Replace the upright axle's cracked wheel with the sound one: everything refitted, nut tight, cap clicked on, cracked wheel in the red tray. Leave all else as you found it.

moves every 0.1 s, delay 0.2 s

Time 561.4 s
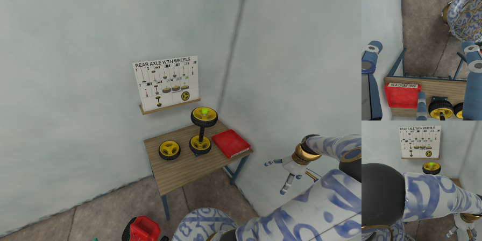C539 R624655330501600501400501500142t500418647i571541647m429541647e581549277

hold
R500497500
R500491500e500491500
R500483500e501483500
R500477500e500478500
R500473500e498477499
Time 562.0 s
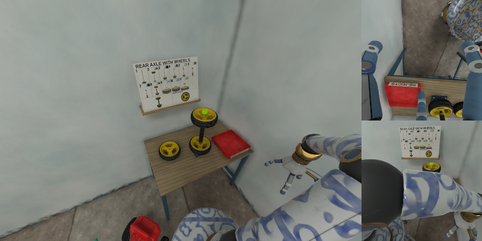C539 R624655330501600501400501500142t500418647i571541647m429541647e581550277

R500476500e499478500
R500479500e500479500
R500479500e500479500
R500478500e500479500
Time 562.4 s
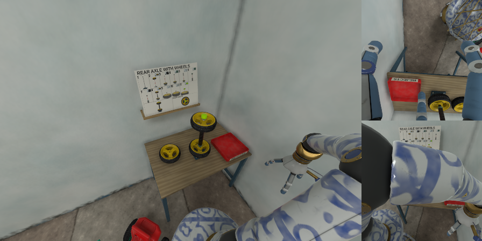C539 R625654330501600501400501500142t500418647i571541647m429541647e580550276

R500480500e500480500
R500485500e502482501
R500492500e503487501
hold
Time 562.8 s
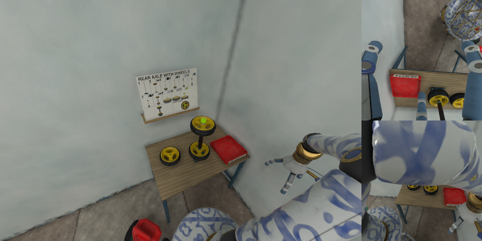C539 R625653330501600501400501500142t500418647i571541647m429541647e580549276

hold
hold
hold
R492496503500502500500t500501500i499500500m501500500
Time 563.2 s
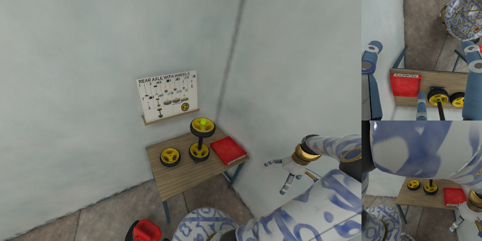C539 R624655330501600501400501500142t500418647i571541647m429541647e581550277

R482493506500505500500t500507500i494497500m506497500
R471490511500508500500t500512500i490494500m510494500
R462488514500510500500t500511500i491494500m509494500
R456486516499512500500t500509499i491495499m509495499
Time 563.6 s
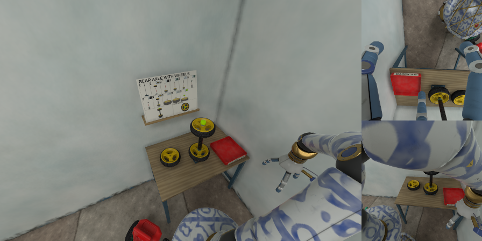C539 R619653332501600501400501505139t500422647i567539647m433539647e579548277

R454484517499513500500t500506500i491495500m509495500
R453484518500513501500t500505500i490495500m510495500
R452484518500513501500t500505500i490494500m510494500
R453485517500513501500t500507500i492495500m509495500
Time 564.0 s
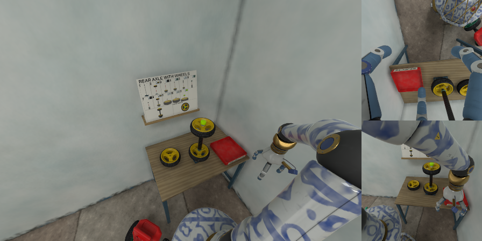C539 R600647339502600500403501524112t500434647i555532647m445532647e567543279

R453485517500513501500t500508500i496498500m504498500
R453484517500513501500t500508500i497498500m503498500
R453484518500513501500t500500501i495497500m505497500
R453485518500513500500t500513500i476486496m524486496
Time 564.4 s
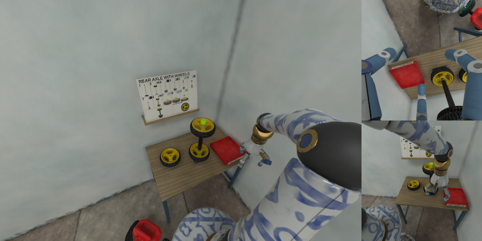C539 R580641347501600500410501543094t500443647i547527647m454527647e557539280

R453485518500513500500t500501500i500500499m500500499
R453484518500513501500i503502500m497502500
R453484518500513501500t500497499i512507501m488507501
R453485518500513501500
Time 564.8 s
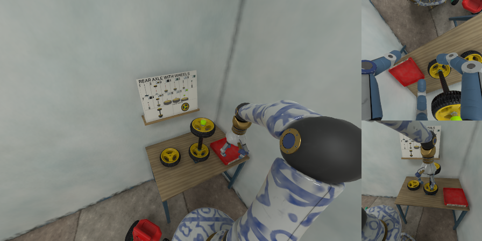C539 R562635354501600500418501558067t500451647i533519645m467519645e550538281

R453485517500513501500
R453485517500513501500
R453485517500513500500
R456486517500512500500m499500500
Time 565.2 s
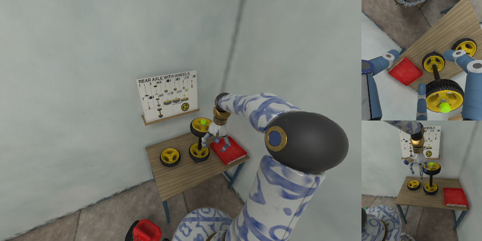C539 R541628361501600500431500573087t500448646i544526646m456526646e545538285

R462488515501511501500e496506516
R472491511501508501500
R481494507500506500500
R490496503
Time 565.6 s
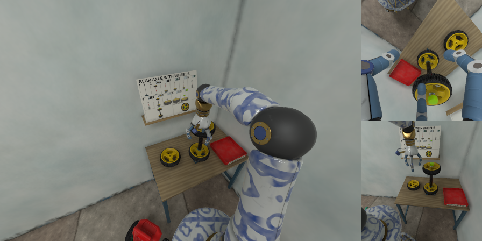C539 R520621369500600500447500585087t500448646i545526646m455526646e542541292

hold
hold
R500500500
hold
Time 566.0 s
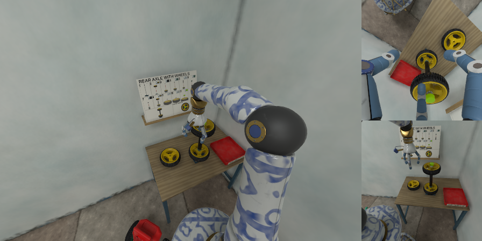C539 R517620370501600500450501587088t500448646i545526646m455526646e541542295

B504498501
B511494502
B518490503
B525486504
B531483505
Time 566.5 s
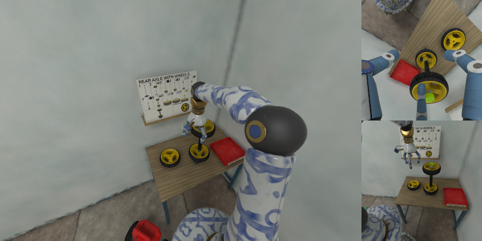C539 R517620370501600500450500587088t500448646i545526646m455526646e541542295

B536481506
B539479507
B542477507
B542477507
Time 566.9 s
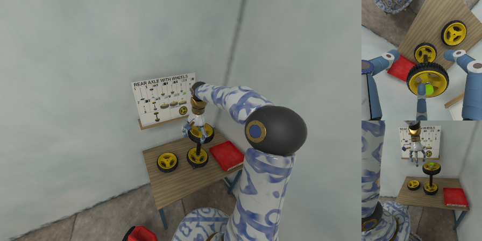C539 R517620370501600500450500587088t500448646i545526646m455526646e541542295

B541478507
B539479507
B535481506
B530484505
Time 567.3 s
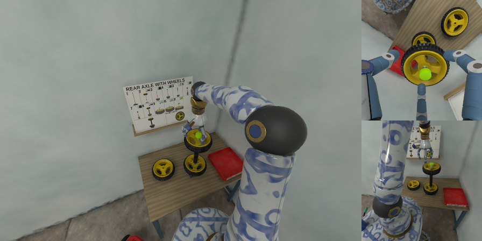C539 R516620370500600500450501587088t500448646i545526646m455526646e542542297

B523488504
B516491503
B508495501
hold
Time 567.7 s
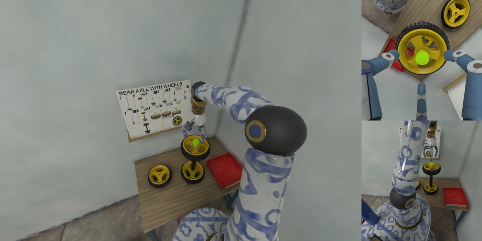C539 R516620370500600500450501587088t500448646i545526646m455526646e541542294

hold
hold
hold
hold
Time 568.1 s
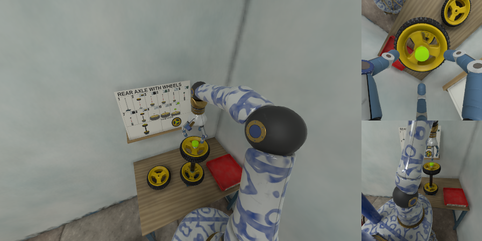C539 R517620370500600500450501587088t500448646i545526646m455526646e541542295

R500501500t500501500i499500500m501500500
R500511500t500505500i496497500m505498500
R501521501
R501528501t500505500i496497500m504497500
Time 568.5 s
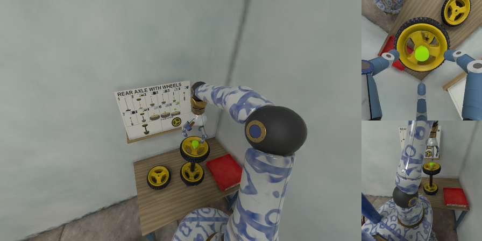C539 R517620370500600500450501587087t500448646i545526646m455526646e541542295

R501530501t500505500i496498500m504497500
R500527501501500501500t500505500i496498500m504497500
R500520500t500505500i496498500m504498500
R501511499t500505500i496498500m504498500
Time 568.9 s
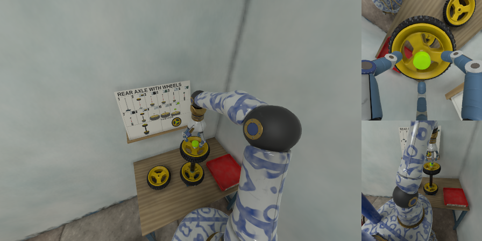C539 R517632370501600499450501587076t500454646i540523646m460523646e542544298

Rt500504500i496498500m504498500
Rt500505500i496498500m504498500
Rt500504500i496498500m504498500
Rt500504500i496498500m504498500
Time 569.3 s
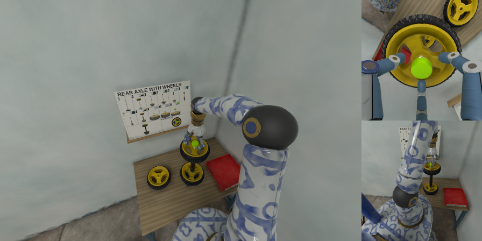C539 R517637370500600500450500587066t500460646i536521646m464521646e542544300

Rt500504500i496498500m504497500
Rt500504500i496497500m504497500
Rt500504500i496497500m504498500
Rt500504500i496498500m504498500
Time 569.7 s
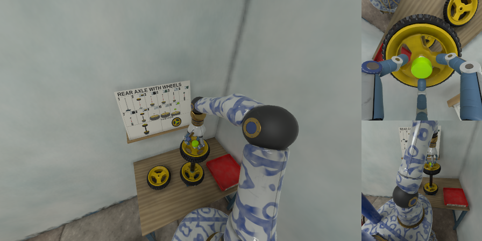C539 R517637370500600500450500587056t500465646i532518646m469518646e542544299

Rt500504500i496498500m504498500
Rt500504500i496498500m504498500
Rt500504500i496498500m504498500
Rt500504500i496498500m504498500
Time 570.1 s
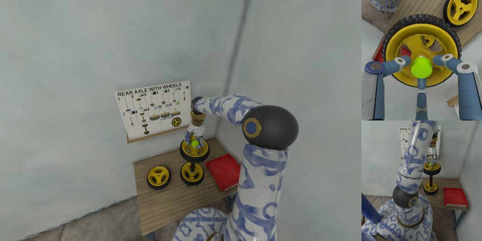C539 R517637370500600500450500587045t500470646i527516646m473515646e542544299

Rt500504500i496498500m504498500
Rt500504500i496498500m499500500
Rt500499500i496497500m499500500
Rt500506497i492495496m510494496
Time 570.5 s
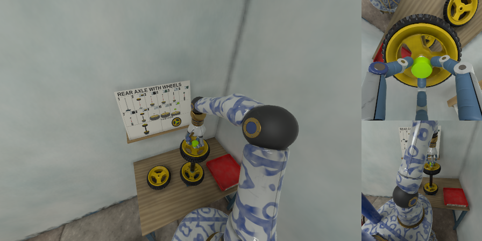C539 R517637371500600500450500587036t500474646i523513646m477514647e542544299

Rt500519491i477487487m526485486
Rt500525488i471483481m532482481
Rm530483482
hold
R499498500500500500500
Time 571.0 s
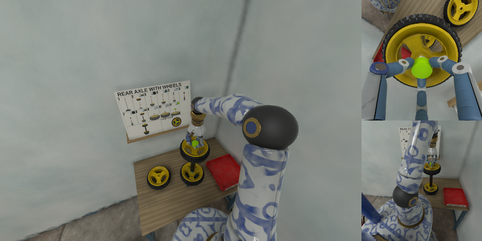C539 R517637370500600500450500587032t500476646i521512646m478512646e542544299

hold
R499494500t500524488i470483480m530483481
R499490500t500527485i467481476m534481477
R500484500t500530482i464480472m537479472
R500482500t500531481i463479470m538478470
R500482500t500526486i468482477m533481477
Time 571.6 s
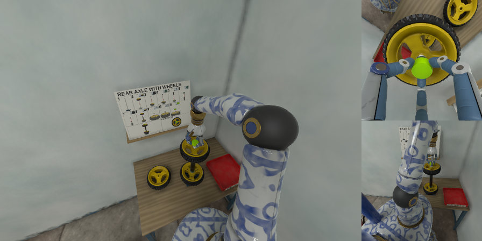C539 R517635371500600500450500587030t500477645i520511646m479512646e542544299

R500484500t500521490i472484482m528483482
R500490500
hold
hold
